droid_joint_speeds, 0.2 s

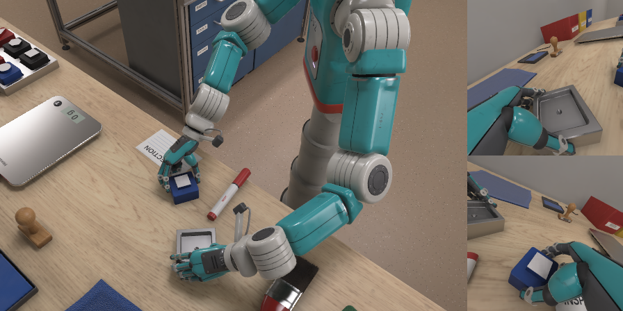R joints 59 -14 -88 54 29 -38 80, 351 197 25, -10 45 -89, 96 26 2, 48, tips 10 1 82, 16 60 83, 4 59 83, -7 27 44, -14 25 39. L joints 3 36 29 73 75 -63 -16, 327 349 23, 21 -54 -81, -96 -28 -6, 63, tips 9 7 81, 17 -72 81, 2 -72 81, -9 -69 80, -19 -66 69. Torso joints 457. Camera 317 707 690, -8 -65 -75, -100 10 3

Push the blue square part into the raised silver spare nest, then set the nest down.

[0.00, 0.00, 0.00, -0.01, 0.01, 0.00, -0.01, 0.51, 0.005, 0.065, -0.005, -0.005, -0.036, 0.000, 0.000, -0.027, -0.005, -0.002, 0.002, -0.010, 0.004, 0.000, -0.009, 0.01, 0.00, 0.00, -0.01, 0.00, 0.00, 0.00, 0.14, 0.005, 0.001, 0.002, 0.000, 0.000, 0.000, 0.000, 0.000, 0.000, 0.000, 0.000, 0.000, 0.000, 0.000, 0.000, 0.000]
